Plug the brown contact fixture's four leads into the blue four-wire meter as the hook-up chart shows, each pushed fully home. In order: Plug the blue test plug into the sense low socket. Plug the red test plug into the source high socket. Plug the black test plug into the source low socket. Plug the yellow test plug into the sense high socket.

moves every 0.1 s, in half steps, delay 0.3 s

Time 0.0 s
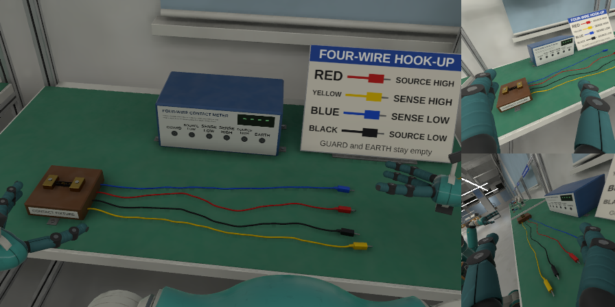C537 R586650423410509543543538582126t500425646i512574647m488574647e651689339 L417650393536512592589526462126t500575645i512426647m488426647e414703300

hold
B502498497
B506492489
B512483479
B517476470
B521471463
B523468460
B522469461
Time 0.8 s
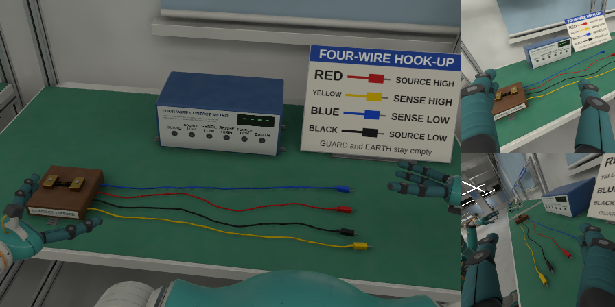C537 R598650423413509548548537580126t500425646i512574647m488574647e659689336 L428650403542512590586526456126t500575645i512426647m488426647e420703310

B520472465
B516478471
B511485480
B505493491
hold
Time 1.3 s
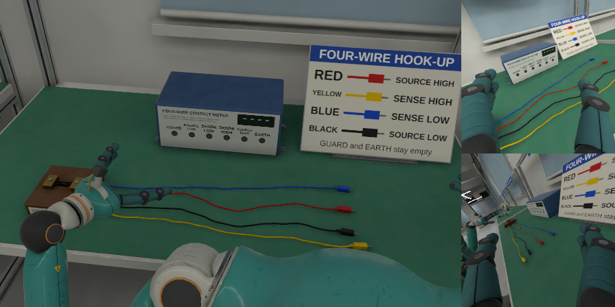C537 R630650422420509559558538572126t500425646i512574647m488574647e678689328 L459650426554513583579526445126t500575645i512426647m488426647e437703335

hold
hold
hold
hold
hold
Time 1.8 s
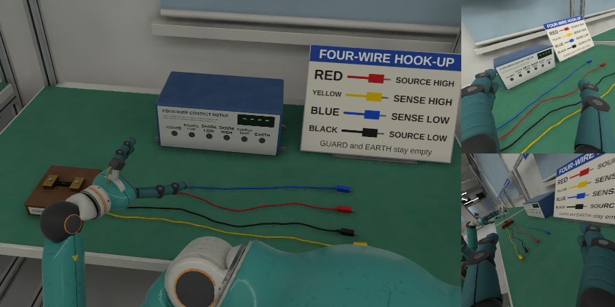C537 R633650422421509560559538572126t500425646i512574647m488574647e680689327 L461650428555512583579526444126t500575645i512426647m488426647e440703337

hold
Le508514523
Le518528550
Le524532565
Le526530570
Le526526572
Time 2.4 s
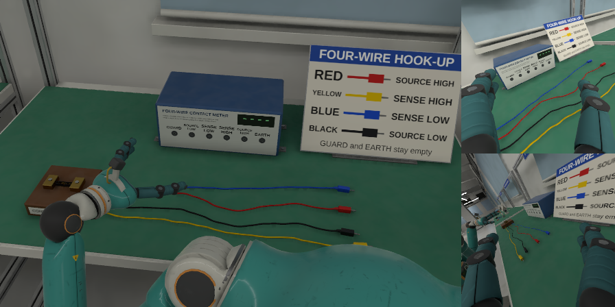C537 R633650422421509561559538571126t500425646i512574647m488574647e680689327 L462650428555512583579526444126t500575645i512426647m488426647e442706342

Le524520573
Le524514575
Le526510574
L503500506497500505500t500493500i500507500m500507500e520502572
L511504516492498514500t500488500i500512500m500512500e501490557
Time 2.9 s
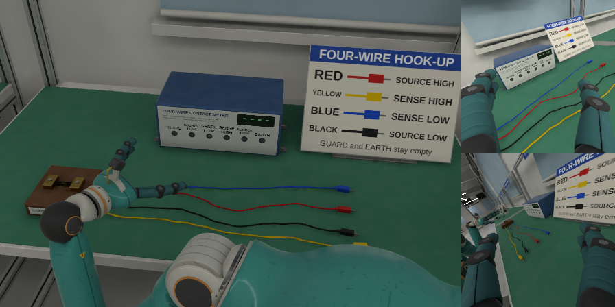C537 R633650422421509561559538571126t500425646i512574647m488574647e680689327 L462650428555512583579526444126t500575645i512426647m488426647e449713362

L522508530486496525500t500489500i500511500m500511500e474476535
L532514549481494538500t500491500i500511500m500511500e450458526
L542518559474494546500t500493500i500511500m500511500e437440530
L549518564472496548500t500494500i500511500m500511500
L555518565475498550500t500494500i500511500m500511500
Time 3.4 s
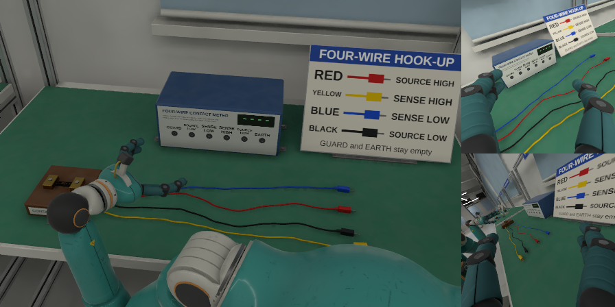C537 R633650422421509561559538571126t500425646i512574647m488574647e680689327 L465651433551525582576532443108t500563646i512438647m488438647e446708375

L565520565474502548500t500494500i500511500m500511500
L573520562474504544500t500493500i500511500m500511500
L575518553475504539500t500492500i500511500m500511500e475374582
L576514545478506535500t500491500i500512500m500512500e493376581
L576510536481508528500t500491500i500512500m500512500
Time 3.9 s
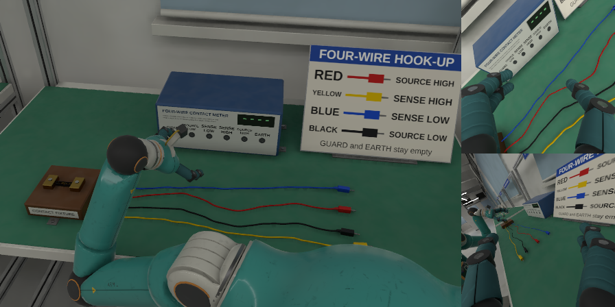C537 R633650422421509561559538571126t500425646i512574647m488574647e680689327 L480657450530563571558547434081t500553646i512455647m488455647e430681390

L572508527485510519500t500491500i500512500m500512500
L569508521487510515500t500490500i500513500m500513500e534432563
L575506518486512513500t500489500i500511500m500511500e557458575
L588502514486514511500t500488500i500506500m500506500e577484585
L599500508488518510500t500487499i500504499m500504499
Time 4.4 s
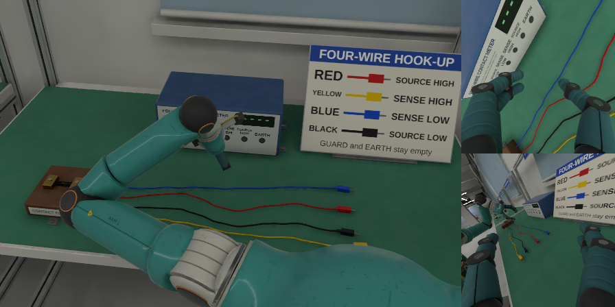C537 R633650422421509561559538571126t500425646i512574647m488574647e680689327 L499661460513581557540548422050t500540646i512473647m488473647e433653410

L607500504491520506500t500495499i500503499m500503499
L610500501494520501500t500489496i500510497m500510497
L610500501498522498500t500495500i500500501m500500501
L608500502498522498500t500497501i500498501m500498501
L608502502496522499500t500499500i500499500m500499500
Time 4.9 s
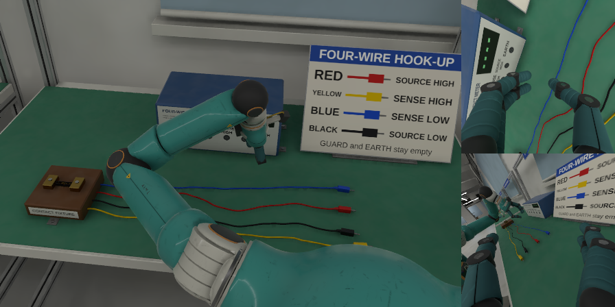C537 R633650422421509560559538571126t500425646i512574647m488574647e680689327 L524662463513588546524542412025t500525645i512482646m488482646e457651431

L611506503490522502500t500500501i500498500m500498500e585484529
L611514503479522508500e584458525
L605526505470522514500e589444520
L596546504465522519500e594448513
L574558506463520519500e589462506
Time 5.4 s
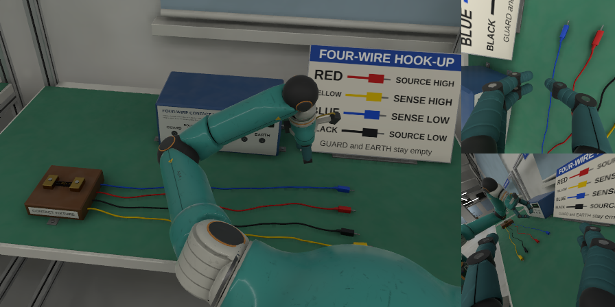C537 R633650422421509561559538571126t500425646i512574647m488574647e680689327 L555663464520591536505536407019t500520645i512483646m488483646e481646440

L544558506469516518500e565484500
L519552503478512512500e538498499
L504540501487506507500e516504499
L500526502494502503500e504502499
L500516500
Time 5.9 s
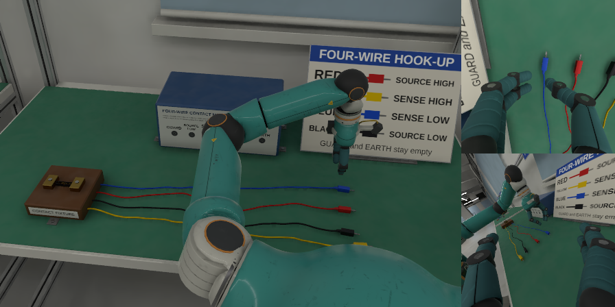C537 R633650422421509561559538571126t500425646i512574647m488574647e680689327 L574676464506600504484505401021t500520646i512482646m488482646e502638442

L500510500
hold
hold
hold
L503506493
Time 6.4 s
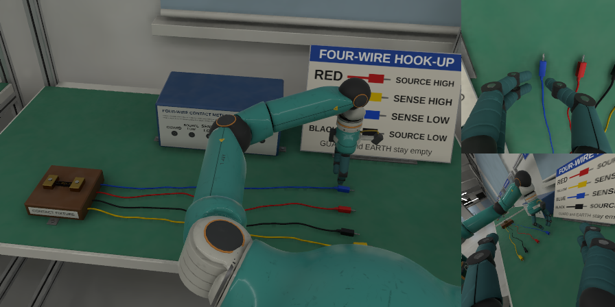C537 R633650422421509561559538571126t500425646i512574647m488574647e680689327 L574682464504600499482500402021t500520646i512482646m488482646e502639442

L504512489500502500500
L504520489500504500500
L504526491500504500500
L503530493
L502530498500502500500
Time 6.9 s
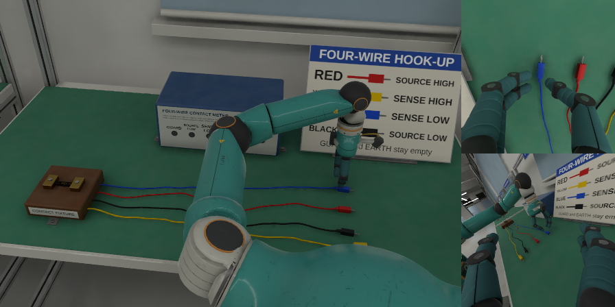C537 R633650422421509561559538571126t500425646i512574647m488574647e680689327 L575684463504600499481500402021t500520646i512482646m488482646e502640442

L500524500
L500516500
hold
L500514502
hold
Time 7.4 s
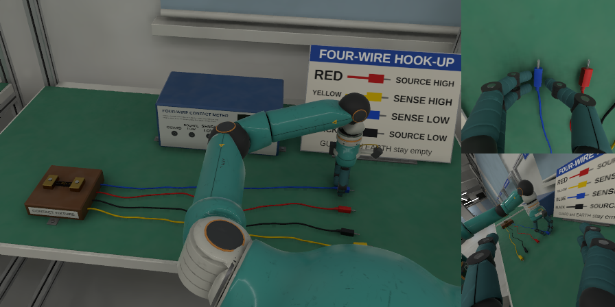C537 R633650421421509560559537572126t500425646i512574647m488574647e680689327 L575690462504600499479500402020t500519646i512482646m488482646e502643442

hold
L502508500t500496500i500504500m500503501
L502504500t500495500m500504500
Lt500495500i500505500m500504500
L502506500t500495500i500505500m500505500
L500506500t500495500i500505500
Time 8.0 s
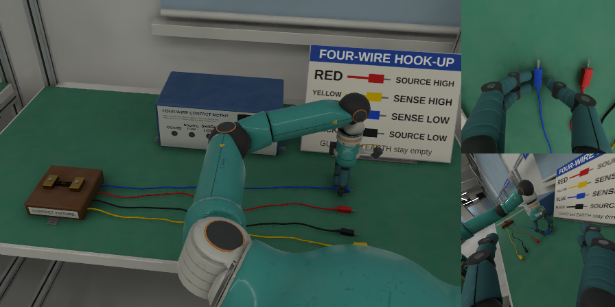C537 R633650422421509561559538571126t500425646i512574647m488574647e680689327 L575690462504600499479500402018t500518646i512484647m488483646e502643442

Lt500501500i500501500m500504500
Lt500499500i500501500m500501500
L500504500t500487494i500510495m500509496
L500492500t500475487i500519491m500517492
L498474500504496497500t500468481i500526487m500524488
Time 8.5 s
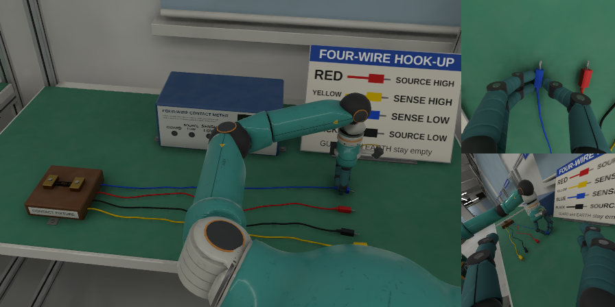C537 R633650422421509561559538571126t500425646i512574647m488574647e680689327 L576690462504600499479500402010t500515646i512487647m488488647e502643442

L489446498515482485500t500472483i500523488m500521489
L475430497526466475500t500478488i500519491m500517492
L451436497529458472500t500479489i500518492m500516493
L429456499527458472500
L410478499521456474500
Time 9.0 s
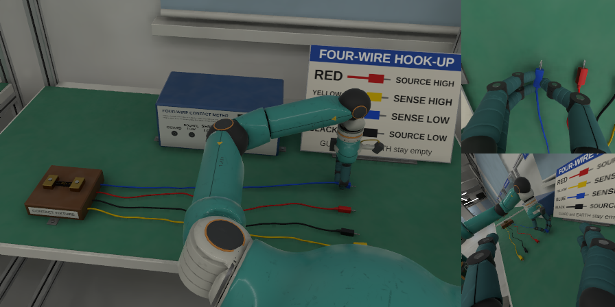C537 R633650422421509560559538571126t500425646i512574647m488574647e680689327 L574682462511599508488509401005t500511644i512489646m488489646e494639442

L396494499518452476500
L386502501509448482500t500478488i500519491m500518492
L382502502501446485500
L378502503496444489500t500475485i500522489m500520490
L379504505494444489500t500478488i500519491m500518492
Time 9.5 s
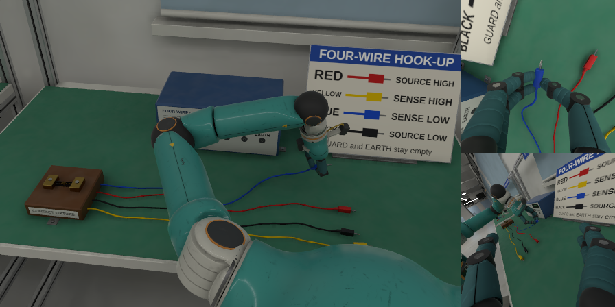C537 R633650422421509560559538571126t500425646i512574647m488574647e680689327 L552674462524589538535528411005t500511644i512488646m488489646e462639434

L379504505494444489500m500517492
L379502505494442491500t500479489i500518492m500516493
L383502504488444492500
L387502505480446494500
L394502510473450495500
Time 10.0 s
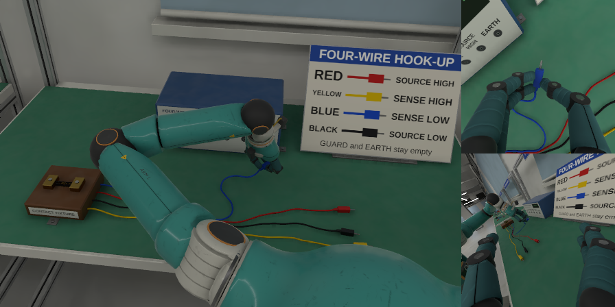C537 R633650422421509560559538571126t500425646i512574647m488574647e680689327 L518674463512589545578519441005t500511644i512488646m488489646e438633416

L406504518467454496500t500478488i500520491m500518492
L423508535460458495500t500479489i500518492m500516493e509504513
L447512551460462493500t500478488i500520491m500518492e526520542
L474512556467468496500
L495512550477476498500
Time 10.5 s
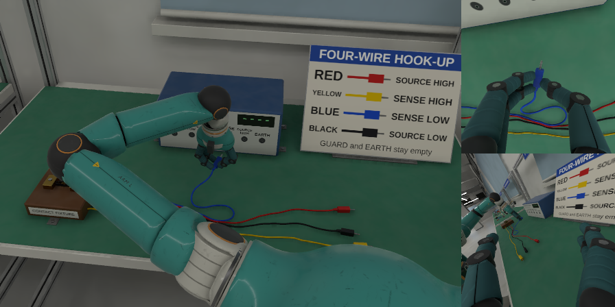C537 R633650422421509561559538571126t500425646i512574647m488574647e680689327 L489675466500597525598505481005t500511644i512488646m488489646e431628406

L504506540488488500500t500475485i500522489m500520490
L504502532t500476486i500521490
L504500522t500479489i500518492m500516493
L503500514
hold
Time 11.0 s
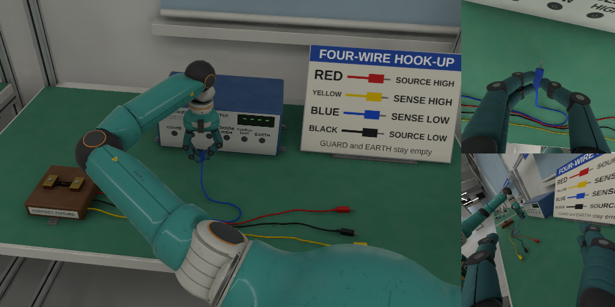C537 R633650422421509561559538571126t500425646i512574647m488574647e680689327 L485678478500600502600500502005t500511644i512488646m488489646e441634419

L498500502
hold
hold
hold
L505500513500498500500
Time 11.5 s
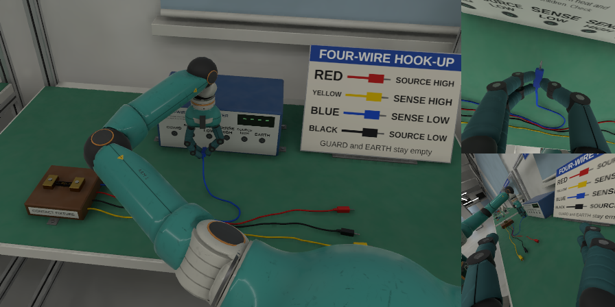C537 R633650422421509561559538571126t500425646i512574647m488574647e680689327 L485678480500600502600500502005t500511644i512488646m488489646e442634420

L508500529500496500500
L509500539500496500500
L507500539
L504500534
L503500526
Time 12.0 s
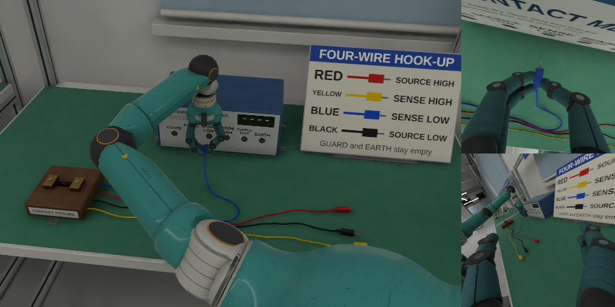C537 R633650422421509561559538571126t500425646i512574647m488574647e680689327 L486678486500600502600500504005t500511644i512488646m488489646e446636424

L504498520
L501498514
L500500510
L501500506
L501500504502498500500t500478488i500520491m500518492
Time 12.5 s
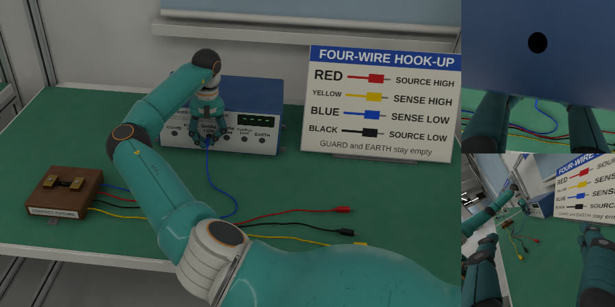C537 R633650422421509561559538571126t500425646i512574647m488574647e680689327 L487678492500600502600500504005t500511644i512488646m488489646e451636428

Lt500475485i500522489m500520490
Lt500472483i500524487m500523488
Lt500471482i500525487m500524488
hold
L499500506
L500500510
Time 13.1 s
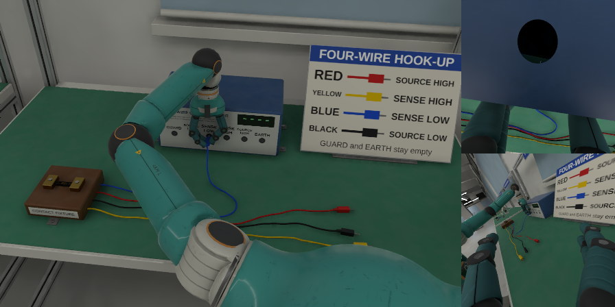C537 R633650422421509561559538571126t500425646i512574647m488574647e680689327 L487678493500600503600500505005t500511644i512488646m488489646e452637428

L501500516
L502500520
L502498522
L501500524
L502500520
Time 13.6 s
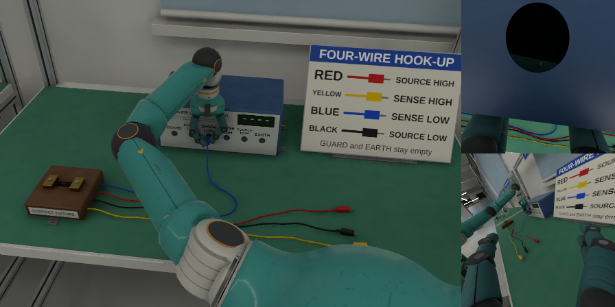C537 R633650421421509560559537572126t500425646i512574647m488574647e680689327 L487678495500600502600500505005t500511644i512488646m488489646e454637429

hold
hold
hold
L500500508
L500500500504500499500
L499500496
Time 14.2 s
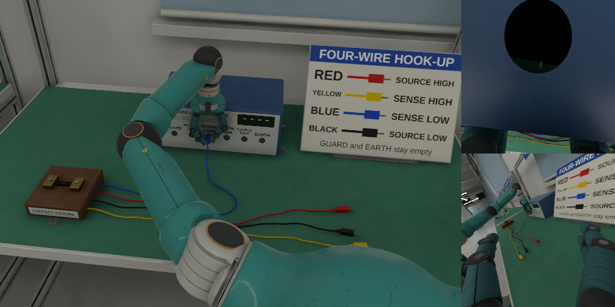C537 R633649421421509560559537572126t500425646i512574647m488574647e680689327 L487678496500600501600500505005t500510644i512488646m488488646e455637430

L499500496
hold
Lt500474485i500523489m500521490
Lt500472482i500525487m500523488
hold
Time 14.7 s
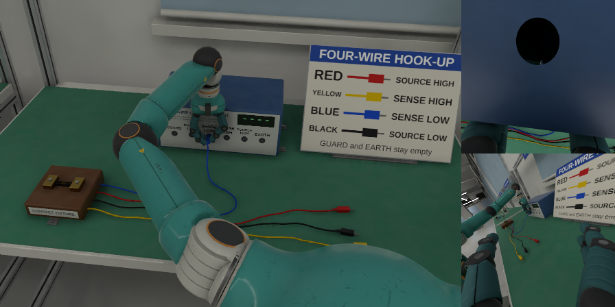C537 R633650422421509561559538571126t500425646i512574647m488574647e680689327 L487678495500600503600500505005t500511644i512488646m488489646e453637429

hold
Lt500480489i500518491m500517492
L500498500t500495497i500504497m500504498
Lt500507501i500495500m500494500
L500498498t500509501i500493500m500493500
Lt500509502i500493501m500493501
L499496496t500504501i500496500m500496501
L498484490i500499500m500499500
L498468480502502500500t500499500i500501500
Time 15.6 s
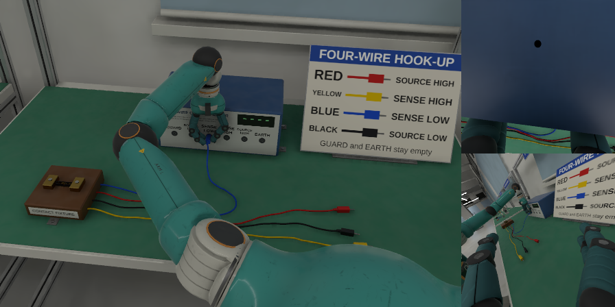C537 R633650422421509560559538571126t500425646i512574647m488574647e680689327 L487678495500600503600500505017t500518645i512483646m488483646e453637429

L496456456513512502500
L498450433525522503500
L518462425534532506500
L546480430538540507500
L570494440536544505500
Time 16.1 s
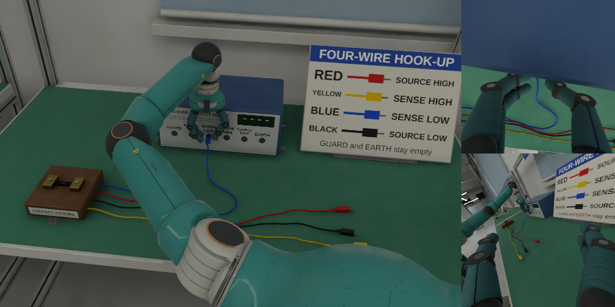C537 R633650422421509560559538571126t500425646i512574647m488574647e680689327 L487670488499600510600501499021t500519646i512482647m488482646e444632422

L585500445532546506500
L598504449526550507500e505500507
L608506449518554507500
L613506450508558509500
L613504452504558509500
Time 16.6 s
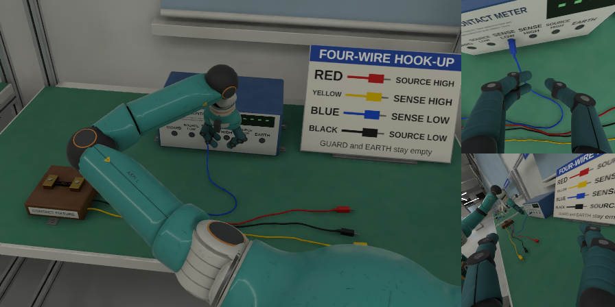C537 R633650422421509560559538571126t500425646i512574647m488574647e680689327 L503666472503591542592514463020t500519646i512482647m488482646e437629414

L613504452504556509500
L613504450502556510500
L611504452498556511500e583510553
L607504453494556513500e595504549
L602508458485552517500e604504545
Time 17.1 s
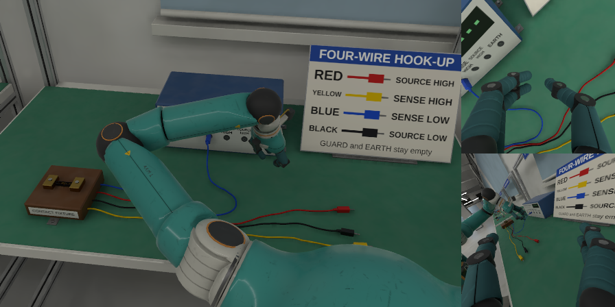C537 R633650422421509560559538571126t500425646i512574647m488574647e680689327 L534667459518589543559525423020t500519646i512482647m488482646e454635429

L595514462478548523500e609500538
L582528468474544525500e609504528
L569540475473540528500
L544544486476532523500
L523544494481524518500
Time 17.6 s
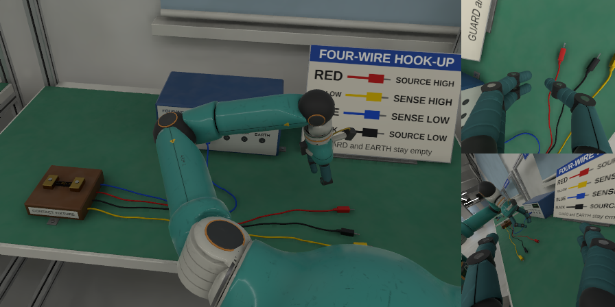C537 R633650422421509561559538571126t500425646i512574647m488574647e680689327 L562670447519596520511519402020t500519646i512482647m488482646e482635441

L508536499490516510500
L502528500495508505500
L500520500
L500512500
hold
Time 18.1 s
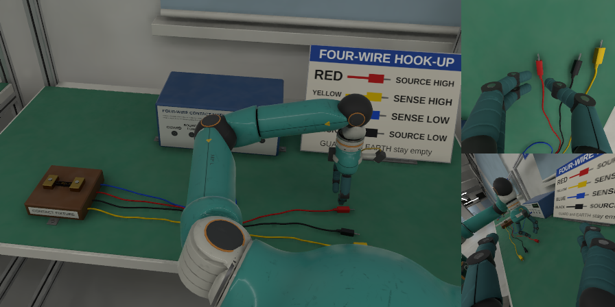C537 R633650422421509561559538571126t500425646i512574647m488574647e680689327 L570681443505600500486501401020t500519646i512482647m488482646e495640442

L500502500
hold
hold
hold
L504506497500492500500
L509512494500484500500
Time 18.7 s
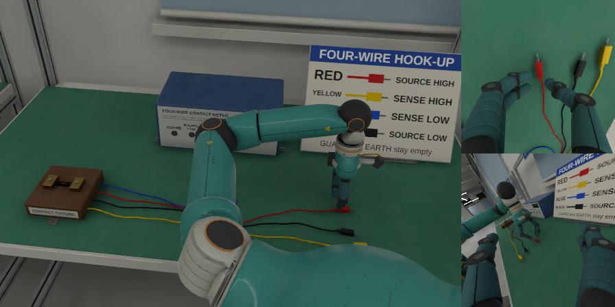C537 R633650422421509561559538571126t500425646i512574647m488574647e680689327 L570684443504600500485500401020t500519646i512482647m488482646e495641442

L509520494500478500500
L506526497500476500500
L502524498500484500500
L500516500
L500508500
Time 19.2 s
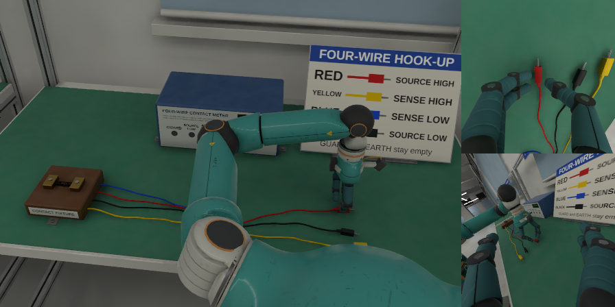C537 R633650422421509561559538571126t500425646i512574647m488574647e680689327 L572688442504600500500500400020t500519646i512482647m488482646e496643442

L500504500
L500502500
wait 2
Lt500495500i500505500m500504500
hold
Lt500495500i500505500m500504500
Lt500495500i500505500m500504500
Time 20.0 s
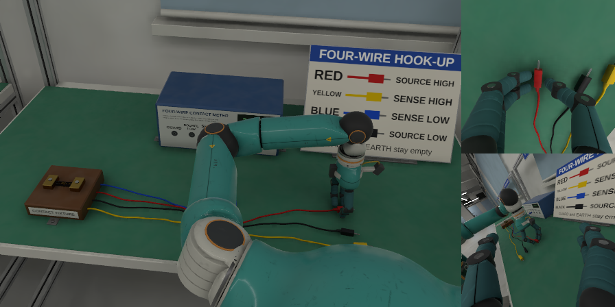C537 R633650422421509561559538571126t500425646i512574647m488574647e680689327 L572690442504600500503500400019t500518646i512483647m488482646e496644442

Lt500495500i500505500m500504500
Lt500500499i500501500m500504501
Lt500498499i500502499m500501500
Lt500486494i500511495m500509496
Lt500474487i500520491m500516492
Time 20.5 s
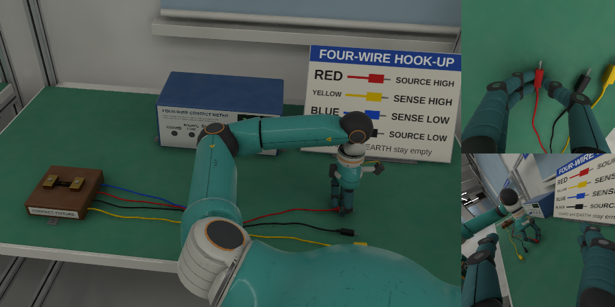C537 R633650422421509561559538571126t500425646i512574647m488574647e680689327 L572690442504600500503500400009t500514646i512487648m488487647e496644442

Lt500468480i500526486m500523488
L500494500500498498500t500474485i500522489m500519491
L500480500502498498500t500478488i500519491m500516492
L496460501508490490500
L490444500520476478500
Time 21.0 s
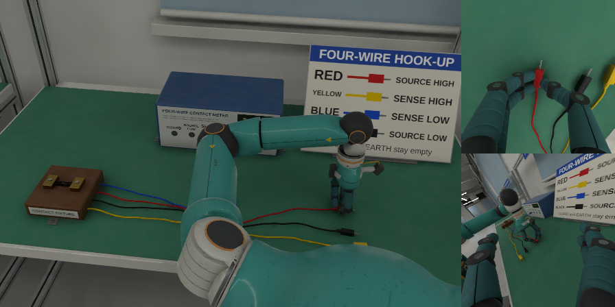C537 R633650422421509561559538571126t500425646i512574647m488574647e680689327 L572690442505600500503500400005t500511644i512488647m488489646e495644442

L474440503527464470500
L455448509527460468500
L436462516523456471500
L421480521519454474500
L407494526510450480500t500477487i500520490m500517492
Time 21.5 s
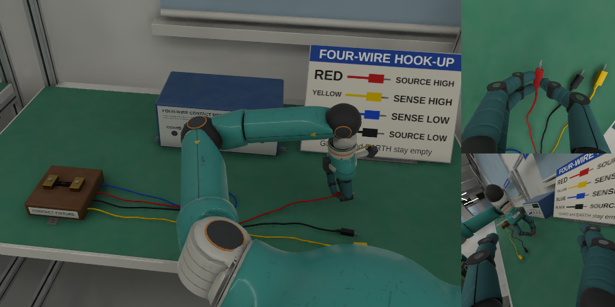C537 R633650422421509560559538572126t500425646i512574647m488574647e680689327 L567676444522595522528515405005t500511645i512488647m488488646e482639441

L400502529501446485500t500478488i500519491
L398504532496444489500t500477487i500520490
L395506534494442489500t500478488i500519491
L397504534492442491500m500516493
L400504533487444494500e436476451
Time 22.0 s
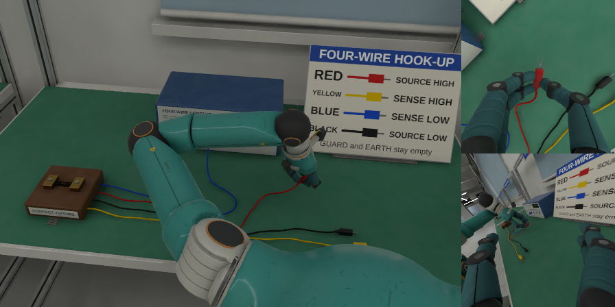C537 R633650422421509560559538571126t500425646i512574647m488574647e680689327 L542674451522588541572514432005t500511645i512488647m488488646e456638431

L407504536479448496500
L420506540469452500500
L438508546462456503500
L460512558458460504500
L481512559462468501500t500477487i500520490m500518492
